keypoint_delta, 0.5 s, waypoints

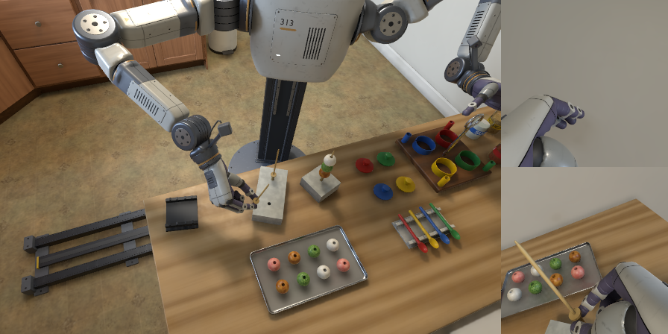R 39 659 372, 78 63 0, -13 16 -98, 0, tips 15 37 125, 16 57 126, 7 44 71, -10 40 63, -22 39 57. L 585 460 500, -56 6 -83, -73 42 53, 96, tips 15 12 123, 21 -106 124, 4 -106 125, -13 -107 122, -28 -104 102. Base. Camera 755, 4 81 58, 100 -5 0

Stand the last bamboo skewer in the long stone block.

R530525490522464510529458509t500504500i500498499m500500500r500500500l500500500 L500500500 B500500500
